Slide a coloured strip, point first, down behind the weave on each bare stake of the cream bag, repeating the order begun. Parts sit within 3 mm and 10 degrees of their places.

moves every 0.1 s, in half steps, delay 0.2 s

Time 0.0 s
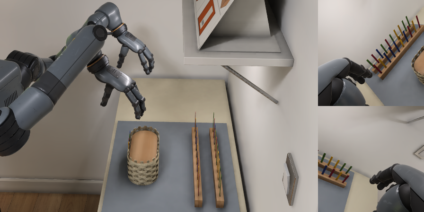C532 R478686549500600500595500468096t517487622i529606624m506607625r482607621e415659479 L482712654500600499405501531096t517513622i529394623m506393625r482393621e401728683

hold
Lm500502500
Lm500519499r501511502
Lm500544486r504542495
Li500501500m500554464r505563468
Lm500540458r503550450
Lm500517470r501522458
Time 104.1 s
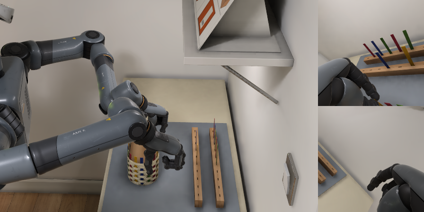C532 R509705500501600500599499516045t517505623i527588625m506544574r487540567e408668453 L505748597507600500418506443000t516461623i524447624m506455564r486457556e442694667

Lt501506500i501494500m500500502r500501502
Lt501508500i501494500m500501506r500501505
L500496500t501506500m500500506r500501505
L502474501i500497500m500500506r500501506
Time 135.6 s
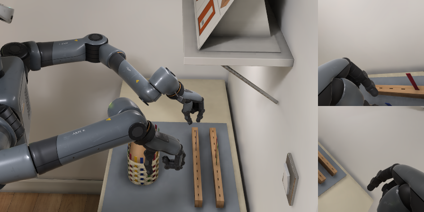C532 R509705501501600500599499516045t517505623i527588625m506544574r487540567e408668454 L537740606509600499418507443005t516469624i525439625m506456574r487460567e447695656

L503532499t501497499i500504499
L500512500t501493498i499508497m500500498r500500497
L499504502t500496500i500505500m500500501r500501500
Lt500499501i500502501m500500501r500500501
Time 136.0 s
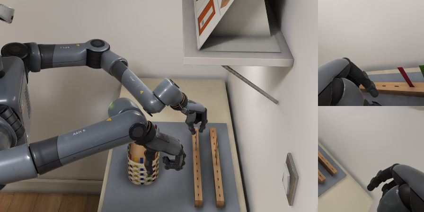C532 R509705500501600500599499516045t517505623i527588625m506544574r487540567e408668454 L539749605509600500418507443000t517466623i524442625m506456574r487460567e447698655

L500500500t500499501i500501501
Lt500497500i500504500
Lt500496500
L498494499t500496500
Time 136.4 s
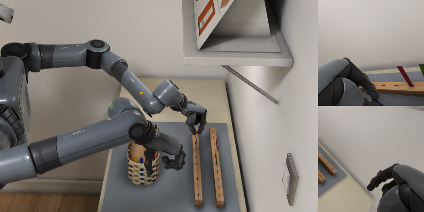C532 R509705500501600500599499516045t517505623i527588625m506544574r487540567e408668454 L540749605510600499418508443000t517463623i524446625m506456575r487460567e447698655

L500468500t500499500i500503499
L500436500500502500500t500495498i499507497m500500498r500500498
Re501500498 L495402502500514500500t501491496i499510495m500500497r500500497e495452520
L485384507500530500500t501490496i499509496m500500497r500500497e483444543
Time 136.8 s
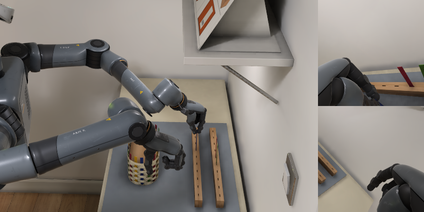C532 R509705500501600500599499516045t517505623i527588625m506544574r487540567e408668454 L540745605510600499418508443000t517461624i524448625m506456575r487460567e447695655

L463384514498560499500t502490497i499509497m500500497r500500497e459452579
L438406525498588499500m500500497r500500497e432466609
L415440536500602500500m500500497r500500497e409480619
L399466539500604500500t503491497i499509496m500500497r500500497e401486605
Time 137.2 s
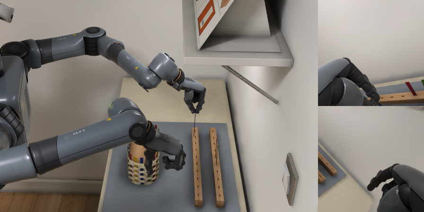C532 R509705500501600500599499516045t517505623i527588625m506544574r487540567e408668453 L534722607509600496404507472000t516460623i524449625m506456571r487460563e439685671

L392488536498602499500e402492586
L393498532498600499500m500500497r500499497e408494567
L398506532498592499500
L405512530497578501500m500500497r500499498
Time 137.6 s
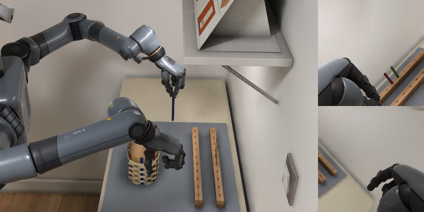C532 R509705501501600500599499516045t517505623i527588625m506544574r487540567e408668454 L512716615505600492411508545000t516460623i524450624m506456567r487460559e418683690

L431526520497548501500
L462536512499520502500
L485528505m500499499r500499499
L497510501
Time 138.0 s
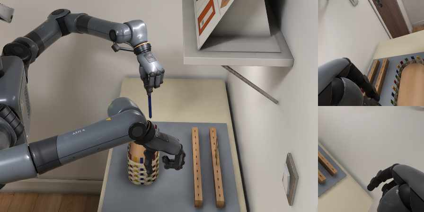C532 R509704501501600500599499516045t517505623i527588625m506544574r487540567e408668453 L495719621502600491441509580000t516460623i524450624m506456564r487458557e408684696

hold
L500500500499500502500
hold
L500500500
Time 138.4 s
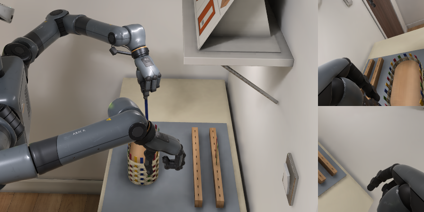C532 R509705500501600500599499516045t517505623i527588625m506544574r487540567e408668453 L494722621501600491441508580000t516460623i524450624m506455563r486457556e407684696

hold
L496506499496500501500
L494512500491500501500
L494516498
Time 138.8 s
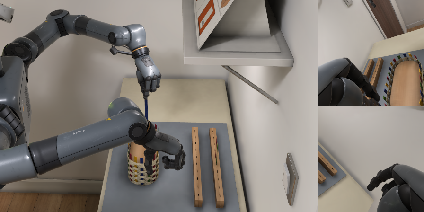C532 R509705500501600500599499516045t517505623i527588625m506544574r487540567e408668453 L494722621500599489441509580000t516460623i524450624m506455563r486457556e407685696

L498514495496500501500t504491497
L499514491
L501514492500500500500
L500516494
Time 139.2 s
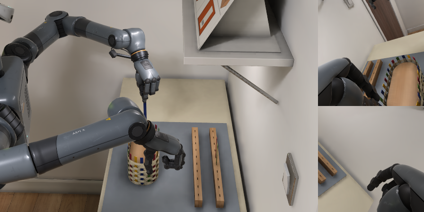C532 R509705500501600500599499516045t517505623i527588625m506544574r487540567e408668453 L493725620499599485441512580000t516460623i524450625m506455563r486457556e406686697

L499518497
L499514502
L499506502
hold
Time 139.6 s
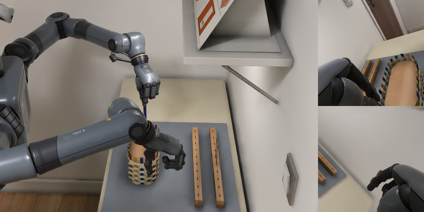C532 R509705500501600500599499516045t517505623i527588625m506544574r487540567e408668453 L493729619499599486441511580000t516460623i524450625m506455563r486457556e407687697

hold
L503518499
L504540499
L503560499e504518499
L503568499t503493497i499507497e504518499
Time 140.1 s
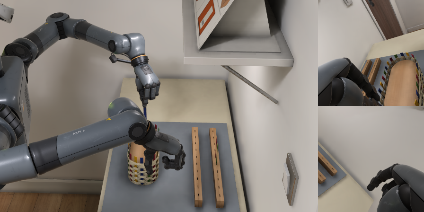C532 R509705500501600500599499516045t517505623i527588625m506544574r487540567e408668453 L494732619499599486441511580000t516460623i524450625m506455563r486457556e407689697

L500568500t501498499i500502499
L500556500t500501500i500499500
L500538500t500501500i500499500
L500522500t500502500i500498500
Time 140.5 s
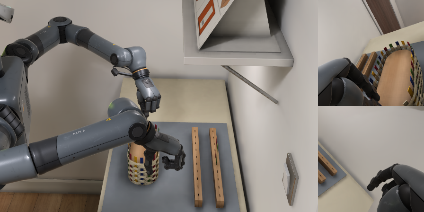C532 R509705500501600500599499516045t517505623i527588625m506544574r487540567e408668453 L494745619499599486441511580000t516461623i524449625m506455563r486457556e408694696

Lt500502500i500498500
Lt501506500i501493500m500500502r500501502
Lt501506500i501492500m500501506r500501505
L500496500m500502507r500502506
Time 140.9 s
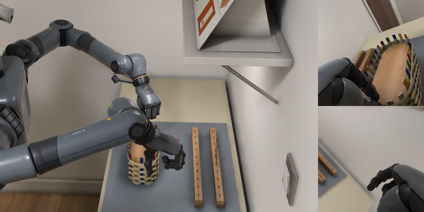C532 R509705500501600500599499516045t517505623i527588625m506544574r487540567e408668453 L494750619499599486441511580000t516463623i524446625m506455563r486457556e408695696

L500472500500498500500m500501507r500502506
L508448494500492500500m500500505r500501505
L540442478502468501500m500499504r500500504
L574452458504440501500
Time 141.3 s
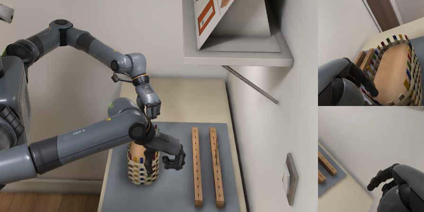C532 R509705501501600500599499516045t517505623i527588625m506544574r487540567e408668453 L494746619500599486440511579004t517468623i525439625m506457572r487460564e408693696

Re500500500 L595474447504422501500e577530455
L602492441504414501500e593552435
L604500439502410501500e603546411
L607500436503408499500e611528384
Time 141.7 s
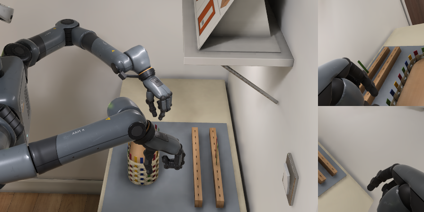C532 R509705500501600500599499516045t517505623i527588625m506544574r487540567e408668453 L510738610504599489412508546004t517468623i525439625m506456575r487460567e423697687

L606502434504408501500e606510362
L604502435504410501500
L591502441504424501500
L576506448504440501500e547476345
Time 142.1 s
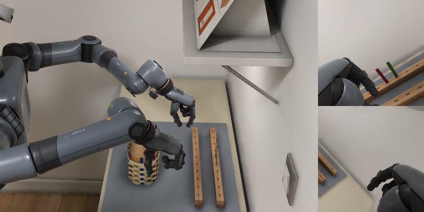C532 R509705501501600500599499516045t517505623i527588625m506544574r487540567e408668453 L533737596508600494402507482005t517468623i525439625m506456575r487460567e445700658

L563504459502456501500e526466361
L549500469501474498500e510476389
L533500480501488498500
hold
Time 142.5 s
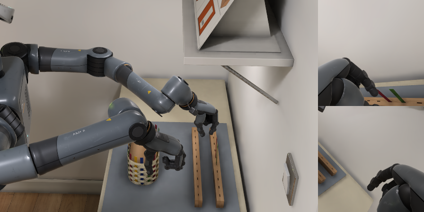C532 R509705500501600500599499516045t517505623i527588625m506544574r487540567e408668453 L549737586508600499417506445005t517468623i525439625m506456575r487460567e452695629

hold
hold
hold
L515524501
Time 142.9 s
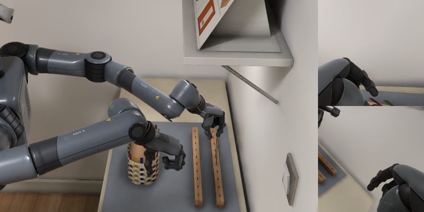C532 R509705500501600500599499516045t517505623i527588625m506544574r487540567e408668453 L552737585509600500419507442005t517468623i525439625m506456575r487460567e452695624

L527548501
L523554502
L512548502t500499500i500502500
L504532501i500501500
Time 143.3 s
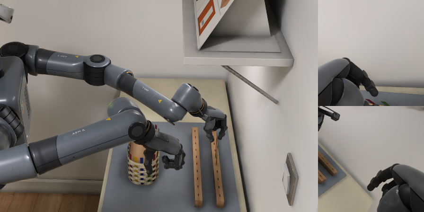C532 R509705500501600500599499516045t517505623i527588625m506544574r487540567e408668454 L555743585509600500419507442005t517468623i525439625m506456575r487460567e451698617

L500514500t500496499i499505498m500500498r500500499
Lt500497500i500504500m500501500r500500501
Lm500500501r500500501
Lt500499501
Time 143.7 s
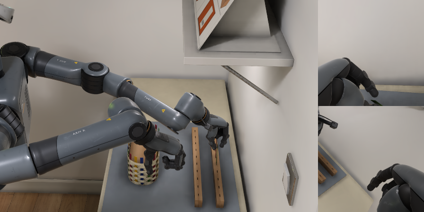C532 R509705500501600500599499516045t517505623i527588625m506544574r487540567e408668453 L556749585509600500419507443001t517466623i524442624m506456574r487460566e450700614

Lt500498501i500504501
Lt500497500i500504500
Lt500495500i500506499
Lt500495500
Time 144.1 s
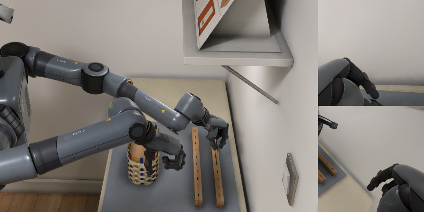C532 R509705500501600500599499516045t517505623i527588625m506544574r487540567e408668453 L556749585509600500418507443000t517464624i524445626m506456575r487460567e450700614

Lt500497500i500501500
Lt501497499i500504499m500500499r500500499
Lt501494497i499509496m500500497r500500497
Lt501491496i499512495
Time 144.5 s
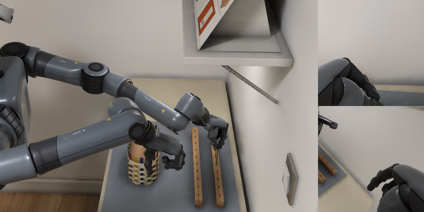C532 R509705500501600500599499516045t517505623i527588625m506544574r487540567e408668453 L556749585509600500418507443000t517461624i524447625m506456575r487460567e450700614

L500496500i499509496m500500497r500500497
L500472500t502490497i499509497m500500497r500500497
L499440502m500500497r500500497
L495404502500504500500i499509496m500500497r500500497
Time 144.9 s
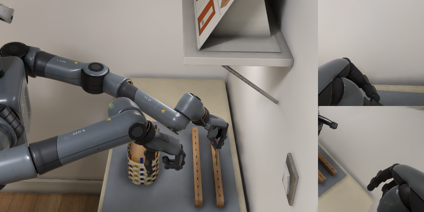C532 R509705500501600500599499516045t517505623i527588625m506544574r487540567e408668453 L556748585509600500418507443000t516460623i524450624m506456571r487460564e450699615

L489386507500510500500
L476396515500520500500m500500497r500500497
L460416524498530499500
L444432531498536499500t503491497m500500497r500499498e493500623
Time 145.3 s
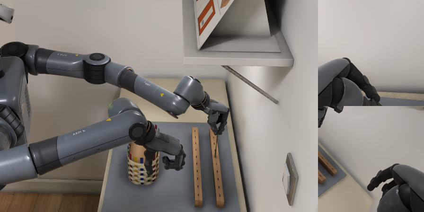C532 R509705500501600500599499516045t517505623i527588625m506544574r487540567e408668453 L555728586509600500416508447000t516460623i524450624m506456568r487460560e452691626

L425454544500542500500e476532627
L405472551500548500500m500499498r500499499e460540637
L393488557500552500500e441532643
L386496557500554500500r500499499e428524632
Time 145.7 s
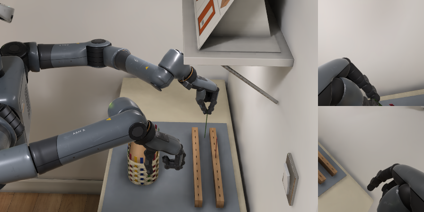C532 R509705500501600500599499516045t517505623i527588625m506544574r487540567e408668453 L541716593509600497404508472000t516460623i524450624m506456565r487459558e447695655

L382502558499556502500
L382502558499556502500
L384502557501556503500
L388504554501554503500
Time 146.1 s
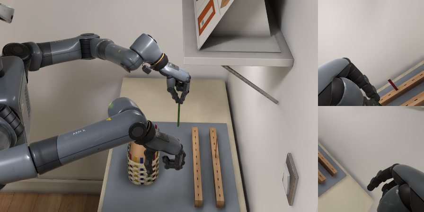C532 R509705501501600500599499516045t517505623i527588625m506544574r487540567e408668453 L517715606508599494401509511000t516460623i524450624m506455564r487458557e429700681

L393512549499544504500
L409520542499530504500
L441530528499516504500e429488532
L472536513
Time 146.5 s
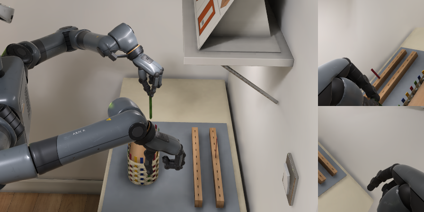C532 R509705501501600500599499516045t517505623i527588625m506544574r487540567e408668453 L494716617505600492411508544000t516460623i524450624m506455564r486458557e407699696

L492526504499502502500
hold
Lt504491497
hold
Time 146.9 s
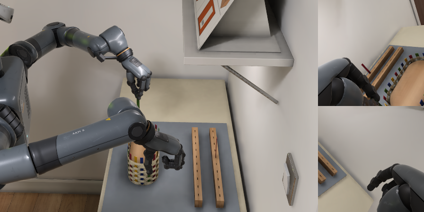C532 R509705500501600500599499516045t517505623i527588625m506544574r487540567e408668453 L488721620504600491413508548000t516460623i524450624m506455564r486458557e402698698

L497500501
L496506499496500499500
L495512496492500497500
L498514495494500498500
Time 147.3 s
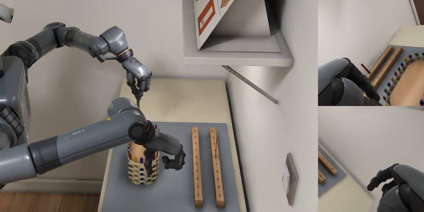C532 R509705500501600500599499516045t517505623i527588625m506544574r487540567e408668453 L488722620504600491413508548000t516460623i524450624m506455564r486458557e401698699

L502514494
L503514492
L503514492
L502516494
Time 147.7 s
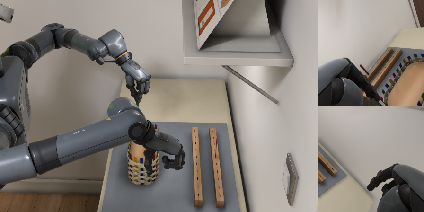C532 R509705501501600500599499516045t517505623i527588625m506544574r487540567e408668453 L487725618505599488413511548000t516460623i524450624m506455564r486458557e400700699

L500518500
L499512502
hold
L500500500
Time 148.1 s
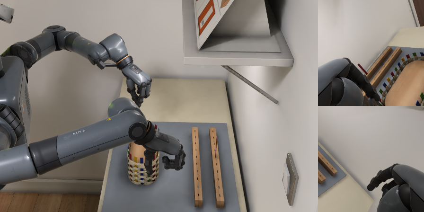C532 R509705500501600500599499516045t517505623i527588625m506544574r487540567e408668453 L488728618505599488413510548000t516460623i524450624m506455564r486458557e400702698

hold
L500504500
L502520501
L504538499
L503558499
